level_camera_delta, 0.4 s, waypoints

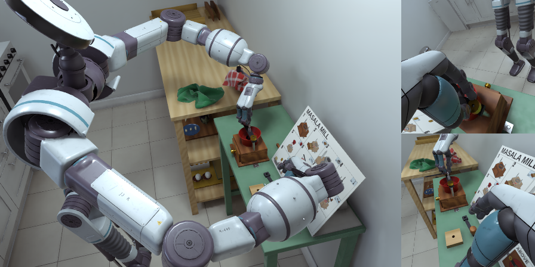R 178 921 825, -54 82 20, 36 0 93, 119, tips 21 -14 152, 30 130 154, 6 130 154. L 105 954 1241, 2 100 -1, 48 0 88, 0, tips 13 -52 149, 34 -74 155, 9 -68 152. Base. Camera 1111, -7 63 77, 99 11 0

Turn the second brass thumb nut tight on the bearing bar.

R499500501500500500500t500500500i500500500m500500500 L499500501500500500500t509496500i499511497m500503499 B500500500
